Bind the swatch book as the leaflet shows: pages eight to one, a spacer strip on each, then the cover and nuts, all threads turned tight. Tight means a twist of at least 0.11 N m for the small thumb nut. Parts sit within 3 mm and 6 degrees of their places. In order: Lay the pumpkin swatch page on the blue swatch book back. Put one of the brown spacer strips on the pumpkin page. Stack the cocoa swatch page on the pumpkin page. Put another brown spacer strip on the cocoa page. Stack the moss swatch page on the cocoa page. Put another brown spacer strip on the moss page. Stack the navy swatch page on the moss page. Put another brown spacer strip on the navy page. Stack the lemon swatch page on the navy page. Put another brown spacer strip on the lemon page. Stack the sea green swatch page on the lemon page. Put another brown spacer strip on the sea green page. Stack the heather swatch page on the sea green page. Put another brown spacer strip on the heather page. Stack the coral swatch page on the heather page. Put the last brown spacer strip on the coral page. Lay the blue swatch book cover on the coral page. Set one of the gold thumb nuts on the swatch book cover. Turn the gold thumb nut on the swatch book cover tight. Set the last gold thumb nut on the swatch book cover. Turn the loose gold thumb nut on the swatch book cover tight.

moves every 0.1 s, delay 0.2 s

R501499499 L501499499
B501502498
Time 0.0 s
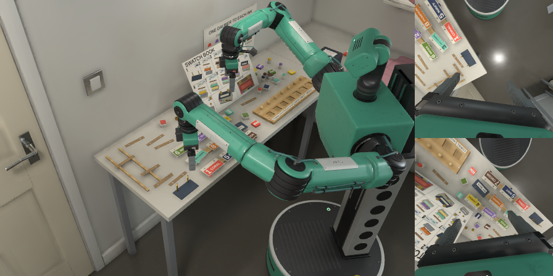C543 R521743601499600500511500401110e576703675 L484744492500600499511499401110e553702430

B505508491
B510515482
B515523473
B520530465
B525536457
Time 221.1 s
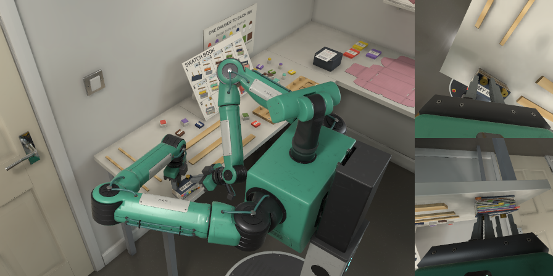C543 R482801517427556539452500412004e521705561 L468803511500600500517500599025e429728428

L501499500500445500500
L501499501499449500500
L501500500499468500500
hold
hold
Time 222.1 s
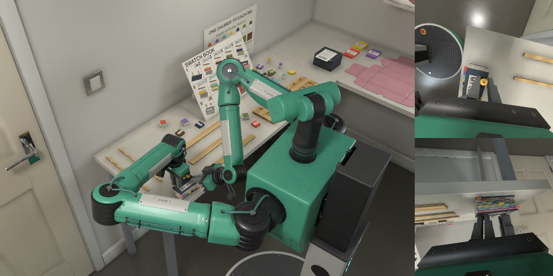C543 R482801517427556539452500412004e521705561 L468803511500600500425500566016e429728428

L501499500500504500500
R501503500 L501499500500521500500
L501499500500540500500
R502504500 L501500500501548500500e500500500
R502505500 L501500500501549500500
L501500500500549500500
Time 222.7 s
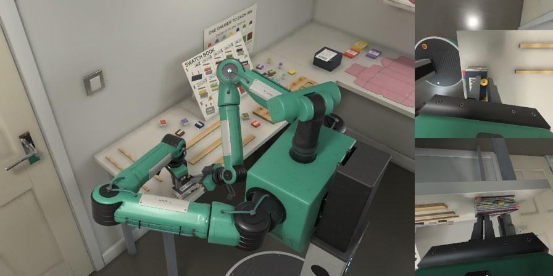C543 R482801517427556540452500412004e521705561 L468803511500600500458500591016e429728428

L501500500500550500500e501499503
L501500500500550500500
L501500500500550500500
L501500500501550500500
L501500501501549500500e500499500
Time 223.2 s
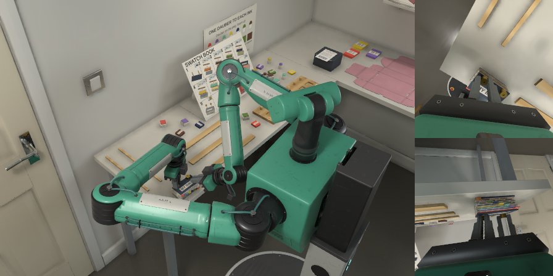C543 R482802517427555540452500412004e521706560 L468803511500600500549500587016e429728428

L501500501500549500500
L501500501500550500500
L501500501500550500500
L501500501501550500500e500500500
L501500501501549500500
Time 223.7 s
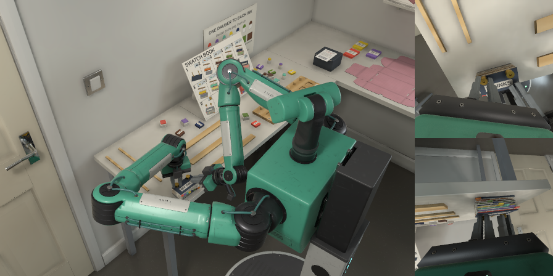C543 R482802517427555540452500412004e521706560 L468803510500600499600500502016e429728429

L501500501500550500500
L501500501500550500500
L501500501500550500500e500500501
L501500500500550500500
L501500500500547499500
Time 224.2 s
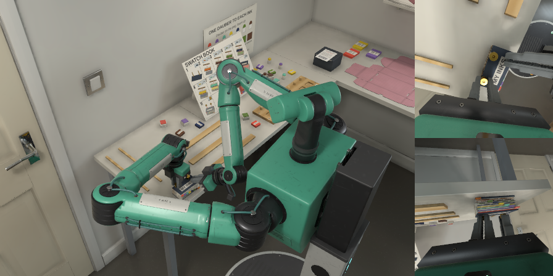C543 R482802517427555540452500412004e521706560 L468803511499600500567500426016e429728429

L501500500500529499500
L501500500500510500500
hold
hold
L501500500500522500500e500497500
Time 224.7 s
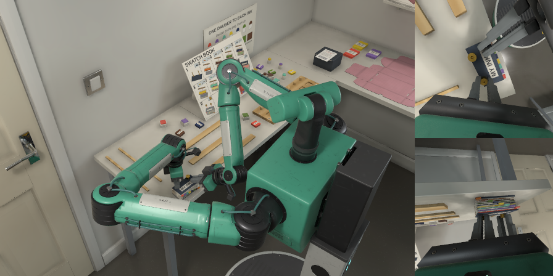C543 R482802517427555540452500412004e521706560 L468803511500600500520500402016e429728428

L501500500500540500500
L501500500500528500500
L501500500500510500500
hold
R501505500
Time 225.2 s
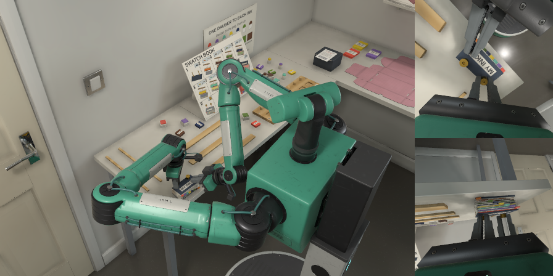C543 R482801517427555540452500412004e521706560 L468803511500600500482500402016e429727429

L501500500500504500500
L501500500500522500500
L501500500500537500500
L501500500500528500500
hold
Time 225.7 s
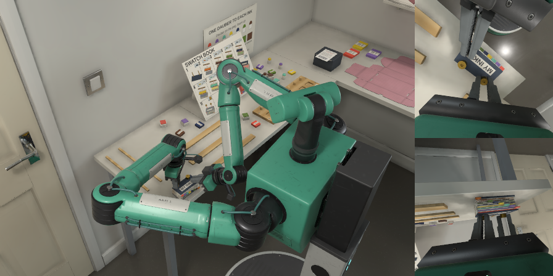C543 R482801517427555540452500412004e521706560 L468803511500600500461500408016e429728428

hold
L501500500500501500500
hold
L501500500500503500500
L501500500500514500500e500499501
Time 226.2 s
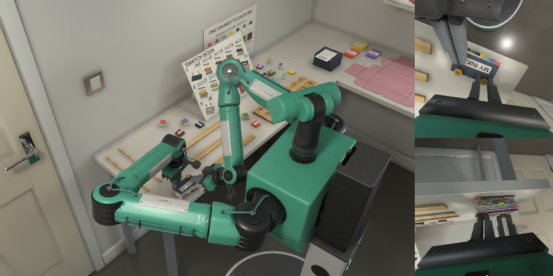C543 R482801517427555540452500412004e521706560 L468803511500600500445500416016e429728428

L501500500500525500500
L501500500500524500500
L501500500500517500500
L501500500500511500500
L501500501500508500500
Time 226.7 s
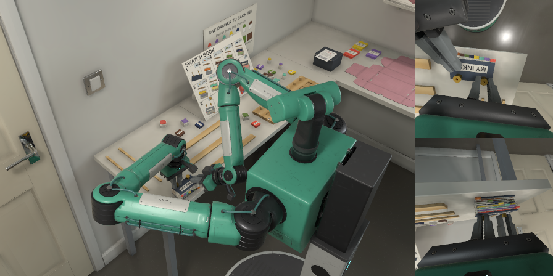C543 R482801517427555540452500412004e521706560 L468803510500600500422500437017e429728428

L501500501500506500500
L501500501500504500500
hold
hold
L501500501500512500500
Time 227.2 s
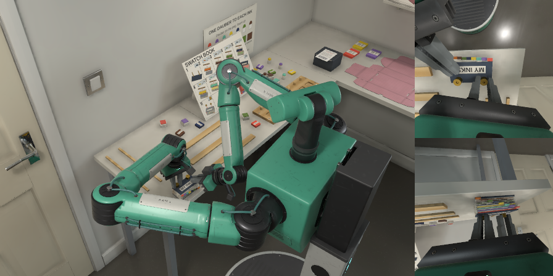C543 R482801517427555540452500412004e521706560 L468803510500600500417499445017e429728429

L501500501500523500500e500499501
L501499500501521500500
L501499500500515500500
L501499500500510500500
L501499501500506500500
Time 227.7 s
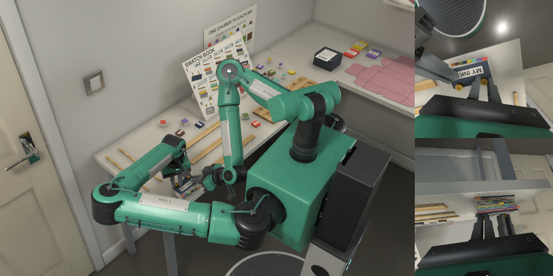C543 R482801517427555540452500412004e521706560 L468803510500600500404500471017e429728429

L501499501500503500500
L501499501500502500500
hold
hold
L501499500500500500512
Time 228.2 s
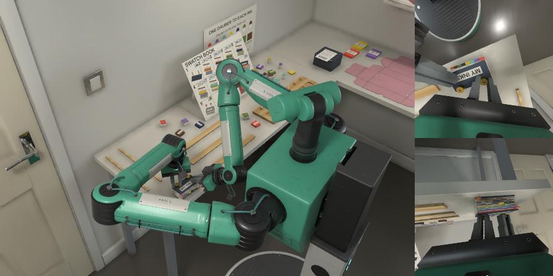C543 R482801517427555540452500412004e521706560 L468803511500600500403500477016e429728429

hold
hold
hold
L500498500
L500491500
L499481497500500500532
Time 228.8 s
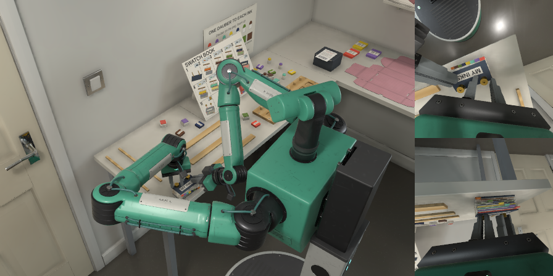C543 R482801517427555540452500412004e521706560 L468803511500600500403500477028e429728428

L495471487
R502504500 L490464477e499481469
R502499499 L487462471e501479464
R503493500499500498540 L486464471
R506486501498500497540 L490471477
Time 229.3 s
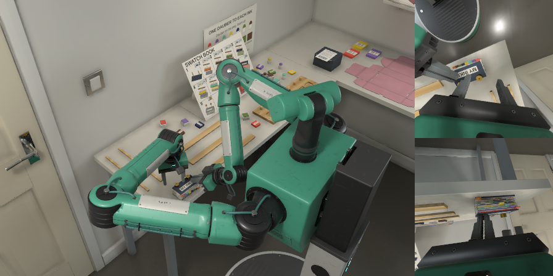C543 R483801517427556539452500412004e521705561 L463787502500600500403500477060e429719416

R512482502497501496540 L494480485
R517480504496503494531 L498490493
R520480505496504492500
R522480504495503491500
R523482503495503491500
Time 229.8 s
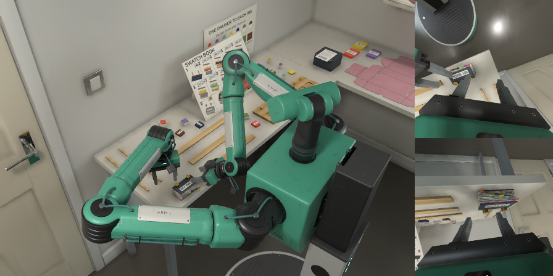C543 R489792519434565539449500414060e529695567 L460778494500600500403500477060e430716406

R521484503495504492500
R518486503496503494500
R515488503497502495500 L501499500
R512491502497502496500
R507495501
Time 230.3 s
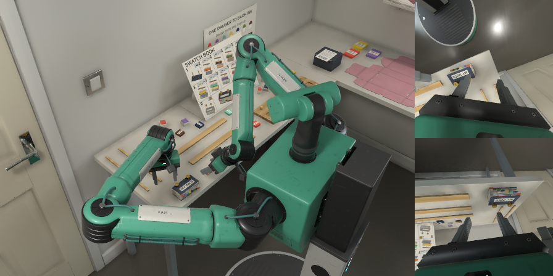C543 R499784520446576536445500417060e541687574 L460778494500600500403500477060e430716406

hold
hold
hold
hold
hold
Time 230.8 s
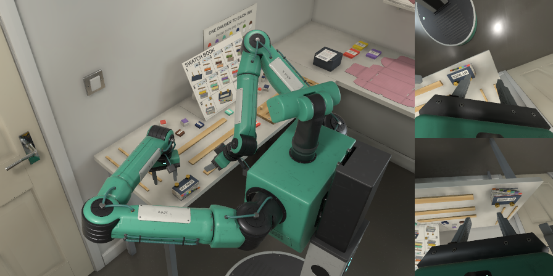C543 R501783521448578535444500417060e543686575 L459778494500600500403500477060e430716406

hold
hold
hold
hold
hold
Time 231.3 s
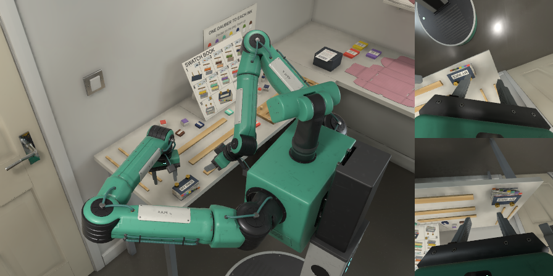C543 R501783521448578535444500417060e543686575 L460778494500600500403500477060e430716407

done
